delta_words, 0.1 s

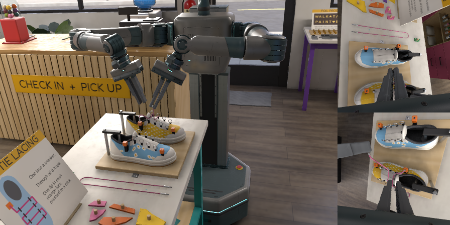R -149 551 1275, 35 93 -8, -90 36 25, 12. L -91 528 1169, -49 85 -19, -87 -46 16, 5. Base. Camera 1574, -3 43 90, 100 6 0

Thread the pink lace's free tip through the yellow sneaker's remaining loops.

R left 10 up 5 near 29 tipnear 1 L right 14 up 89 near 31 tipnear 8 ccw 8 tipright 4 close 5 B500500500
